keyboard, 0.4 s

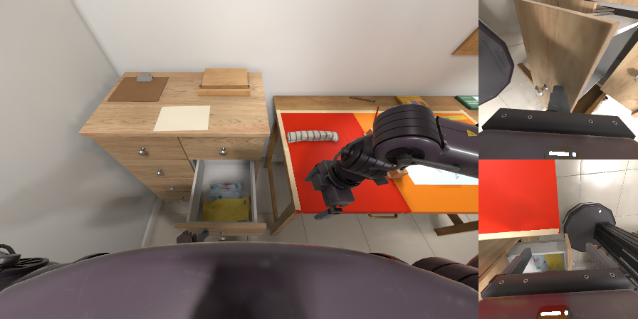R 229 468 179, -10 99 0, 0 0 -100, 110. L -134 685 108, 45 64 62, 0 -70 72, 0. Base. Head 0 56. Camera 1350, 0 83 56, 100 0 0

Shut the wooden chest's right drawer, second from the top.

L> a1 f1 w31 z3
